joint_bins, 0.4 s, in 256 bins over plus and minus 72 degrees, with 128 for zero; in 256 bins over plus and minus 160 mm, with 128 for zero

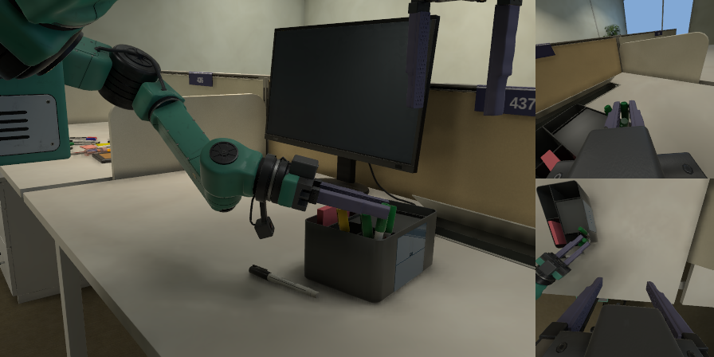R joints 133 67 -114 100 109 -103 31, 448 -348 307, 0 0 -100, 0 -100 0, 80. L joints 77 8 -121 84 -34 -41 124, 510 -207 145, 69 -69 -22, -71 -70 -6, 15. Torso joints 716. Camera 3 -652 346, 56 79 -24, 82 -58 0

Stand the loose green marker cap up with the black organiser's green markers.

128 128 128 128 128 128 128 255 128 128 128 128 128 128 128 97 128
